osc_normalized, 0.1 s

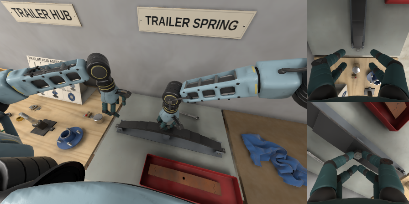R 393 12 135, 0 0 -100, -62 79 0, 13, tips 18 -14 130, 19 15 131, -19 6 128, -19 -7 128. L 380 260 211, 0 0 -100, -100 0 0, 56, tips 19 36 131, 19 -36 131, -19 -36 131, -19 36 131. Base. Camera 130 20 608, 63 15 -76, 23 -97 0

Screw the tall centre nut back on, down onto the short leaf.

[-0.021, 0.016, 0.000, 0.001, 0.001, 0.342, 0.75, -0.001, -0.020, -0.001, 0.000, 0.020, 0.000, 0.000, 0.020, 0.000, 0.000, -0.019, 0.000, 0.000, 0.000, 0.000, 0.000, 0.000, 0.000, -0.02, 0.000, 0.000, 0.000, 0.000, 0.000, 0.000, 0.000, 0.000, 0.000, 0.000, 0.000, 0.000, 0.000, 0.000, 0.000]
